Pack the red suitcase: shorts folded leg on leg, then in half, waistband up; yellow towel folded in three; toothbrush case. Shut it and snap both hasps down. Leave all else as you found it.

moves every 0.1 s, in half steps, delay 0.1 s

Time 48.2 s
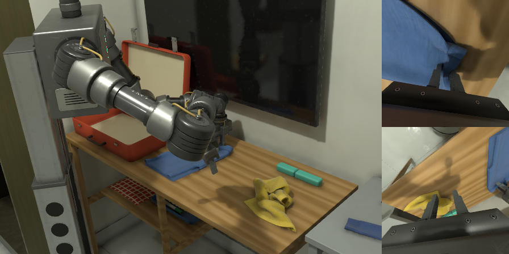C527 R510705573520594528457483589035e497632493 L520745675496600496578505562020e447683671

hold
L500506500500500500497
hold
L499506502500500500497
hold
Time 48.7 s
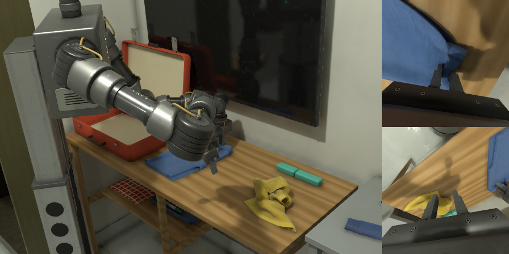C527 R510705573520594528457483589035e497632493 L520745675496600496578505562016e447683671

L500506500500500500497
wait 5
L499508502
hold
hold
hold
hold
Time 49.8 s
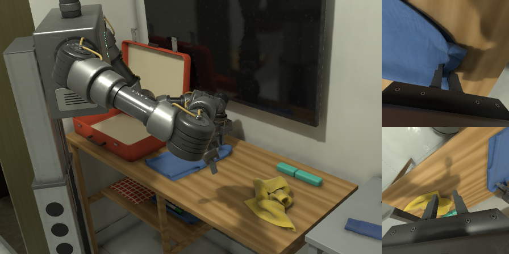C527 R510705573520594528457483589035e497632493 L520745675496600496578506562015e447683671

hold
L500506500500498500493
L500504500500498500493
L500504500500500500493
L498504499501500498494
L498504499501500498494
hold
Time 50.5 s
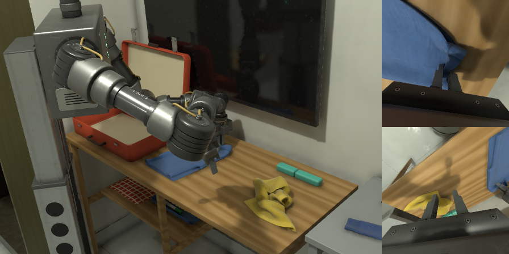C527 R510706573520594528457483589035e497632493 L521745675497600496578505563012e446684671

hold
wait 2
L498498499
L498492499501500498500
L496482498501500494500
L494472498501500492500
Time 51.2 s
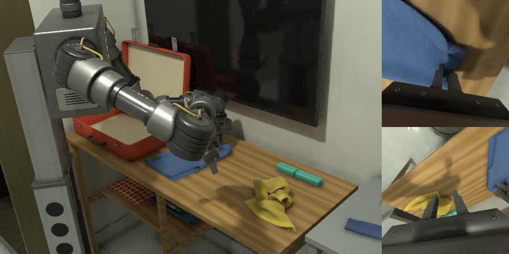C527 R510706573520594528457483589035e497632493 L520744675498600497578503563012e445684671

L492462494502500490500
L491456492503500488500
L487456490501500487500
L484456487501500487500
L479458482501500487500
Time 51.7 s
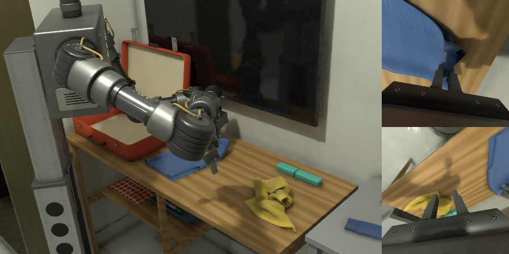C527 R510706573520594528457483589035e497632493 L518734673508600498578495563012e438687666

L476458479502500486500
L473462477501500487500
L472464475501500487500
L470466474503500488500
L466468472504500486500
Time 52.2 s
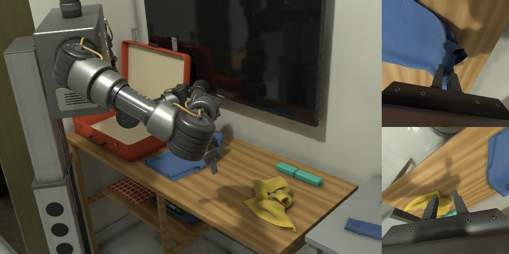C527 R510706573520594528457483589035e497632493 L512725668519598500577486563012e428690661

L462472471501500487500
L461476468501500487500
L460478466501500487500
L459482468502500486500
L459486468501500487500
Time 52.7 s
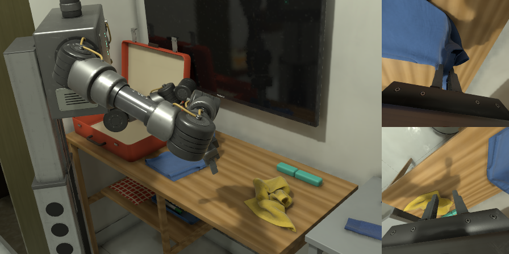C527 R510706573520594528457483589035e497632493 L503719660529596502574476562012e415692661

L460490466501500487500
L458494465
L457500464503500499500
L457504464
L458506465503498503500
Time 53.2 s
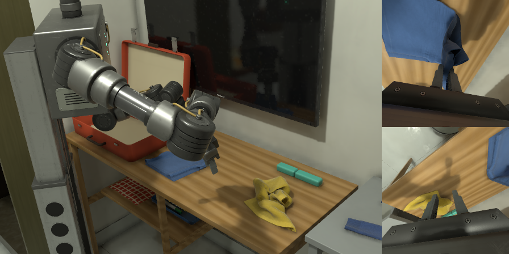C527 R510705574520594528457483589035e497632493 L494718653534594503573471562012e407693667

L459510468
L462514466504500502500
L461518468504500502500
L465520470503500503500
L467524471503500503500
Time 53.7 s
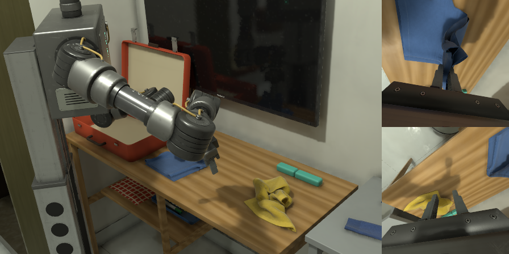C527 R510706574520594528457483589035e497632493 L484721645533594506573471562012e404692677

L471528472503500503500
L473532477504500502500
L476532481501500503500
L483522488501500503500
L492510492
